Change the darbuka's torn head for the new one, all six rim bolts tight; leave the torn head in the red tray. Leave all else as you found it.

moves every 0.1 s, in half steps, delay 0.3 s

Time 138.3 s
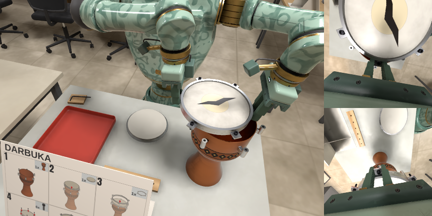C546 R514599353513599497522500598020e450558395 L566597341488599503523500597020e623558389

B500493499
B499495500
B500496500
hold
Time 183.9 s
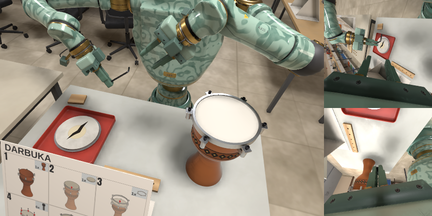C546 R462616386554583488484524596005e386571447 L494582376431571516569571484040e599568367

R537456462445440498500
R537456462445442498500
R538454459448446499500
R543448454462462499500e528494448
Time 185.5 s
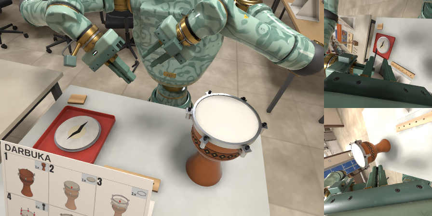C546 R484591362569571484431570516005e399570422 L493582376431571516569571484025e599569367

L468526520
L476520511
L489510505
L496502501500500500475
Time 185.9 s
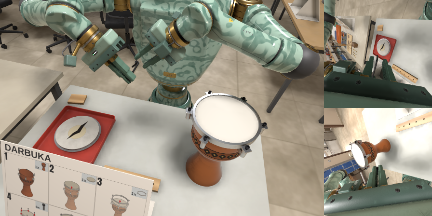C546 R484591362569571484431570516005e399570422 L487587381431571516569571484025e594571366

L501500502
hold
hold
hold
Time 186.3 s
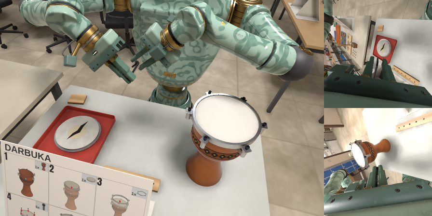C546 R484591362569571484431570516005e399570422 L484590381431571517569571484008e591572365

hold
hold
hold
L501498502
hold
hold
R500500500500500500525
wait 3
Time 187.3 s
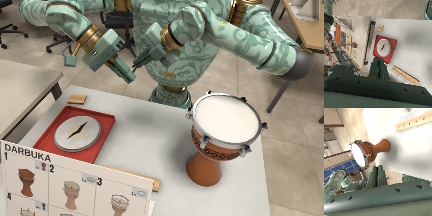C546 R484591362569571484431570516005e399570422 L484590381431571517569571484004e591572365

R491488505
R475472507
R455476511491498498500 L501498502
R441502512478494496500
R450546509463492496500 L509498495503496497500
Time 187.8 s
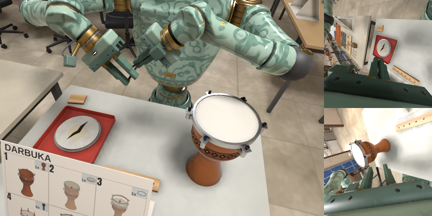C546 R483590362569571484431570516030e399570422 L484590381431571517569571484004e591572365

R481588499449490498500e471570563 L525498480507488489500e522476504
R521610494442490501540e486580550 L546500465516476476500
R552610493438492502540e503584530 L561502454525460463500
R576598496437494504540 L567502451529448456500
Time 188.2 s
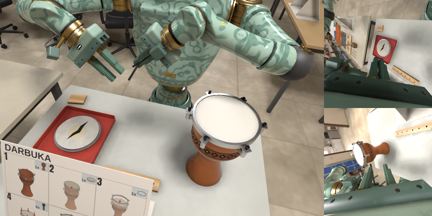C546 R473591364571567476432573503030e393574432 L485589381432571517569570485004e592572365

R594584499437494506540 L569500450528444454500
R607572501436496509529 L569498450524440455500
R612568504436498511500e580640501 L570498448520438454500
R611564502439502512500e604654519 L570498448515436454500
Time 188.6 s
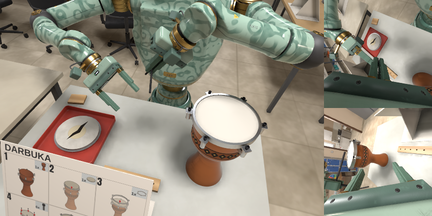C546 R482613362572553455432566468081e392591438 L496590373445583512583553515004e597561367

R609564501439506514500e624650536 L569498450511436455500
R609566501438510516500 L567496453506434458500
R609568503439512518500 L567496453501436460500
R604562504453510516500 L557496460498446467500
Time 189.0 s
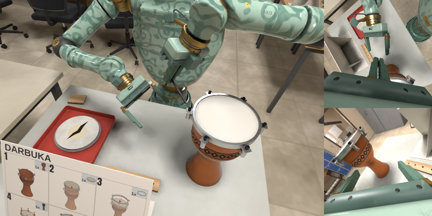C546 R504627362570534437429540442110e407617438 L510590362469595507579522558004e598547370

R596558507470506511500 L541496471497460476500
R577548506487504504500 L526498482497476484500
R556534504496502501500
R534518502 L502500499499496498500
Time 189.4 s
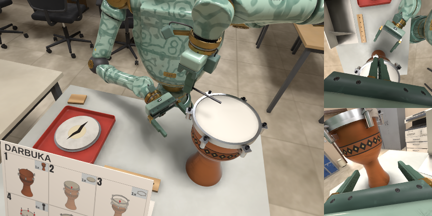C546 R525640362562514423422506438110e436641450 L523589352493600502550502587004e596536373

R515508502
L500500500500500500500
hold
hold
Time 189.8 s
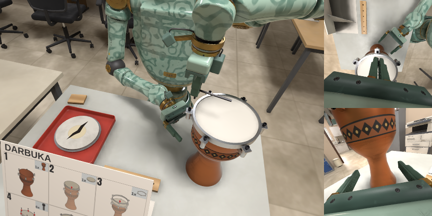C546 R537648362561510421421500439110e451645454 L526589350499600500539500592004e595534374

R513500481
R528502462
R544506439
R552508430
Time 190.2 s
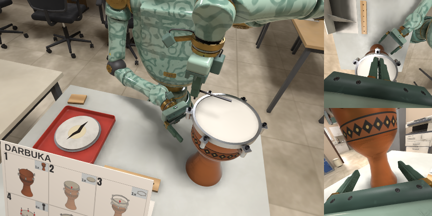C546 R538648362561511421421500439110e451645454 L526589350499600500539500592004e595534374

R549506435
R541506448
R529504464
R518502478
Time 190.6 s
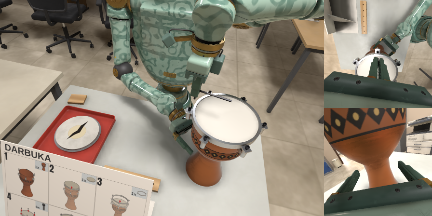C546 R547650349561510421421500439110e461643445 L526589350499600500539500592004e595534374

R509500489
R503500497500500500460
R500498500500500500460
R498500501500500500460
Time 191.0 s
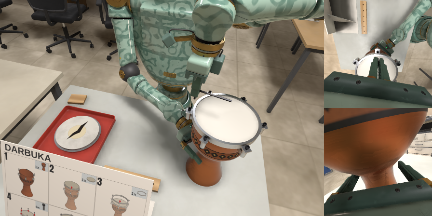C546 R552651342561510421421500439110e469640438 L526589350499600500539500592004e595534374

R498500499500502500490
R498500499500500500490
R498500501500500500490
hold
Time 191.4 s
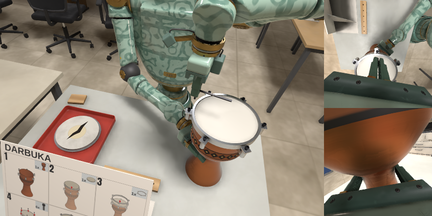C546 R553651342561510421421500439082e470640437 L527589350499600500539500592004e595534374

hold
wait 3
L494516500
L489532499
L491540498
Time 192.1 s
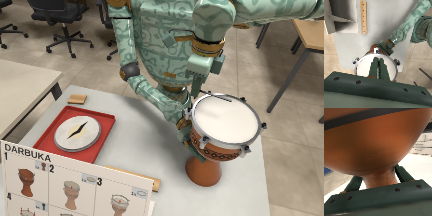C546 R553651342561510422421500439082e470640437 L527589350499600500539500592004e595534374

L496534499
L498520501
hold
hold
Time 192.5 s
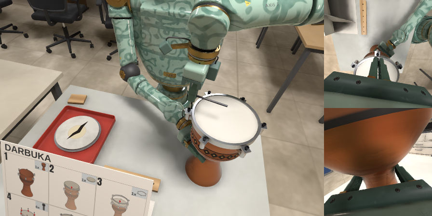C546 R553651342561510421421500439082e470640437 L525595349500600500539500592004e594538372

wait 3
L498498501
hold
hold
L500500500
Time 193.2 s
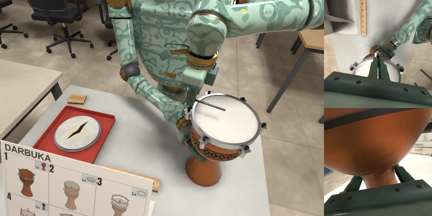C546 R553651342561510421421500439082e470640437 L525597350499600500539500592004e594538372

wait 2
L496500501499500498500
L492500500
L494502500
L498504501
L501504502
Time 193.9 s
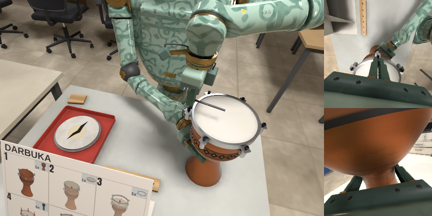C546 R553651342561510421421500439082e470640437 L524597349500600500539500592004e593538372

L499504502
hold
L500504500
L500504500
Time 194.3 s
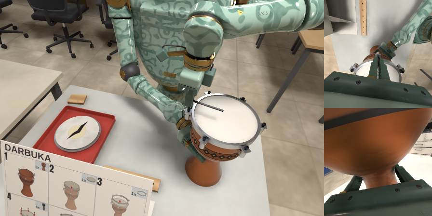C546 R553651342561510421421500439082e470640437 L524598349500600500539500592004e592539372

L500500500
hold
hold
hold
hold
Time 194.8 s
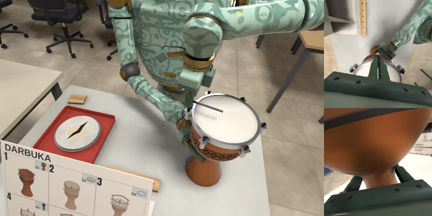C546 R553651342561510421421500439082e470640437 L524598349500600500539500592004e592539371

hold
L501498502
L501496502
L504496501
L506498500
L504502501
L501504502
L500506500
L500506500
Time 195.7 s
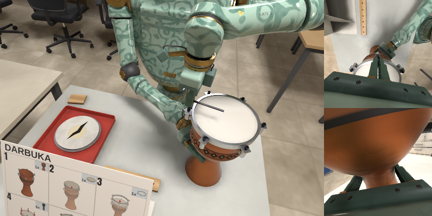C546 R553651342561510421421500439082e470640438 L524598349500600500539500592004e593539372

hold
hold
L501500502500520500500
L501496502500536500500
L500500500500528500500
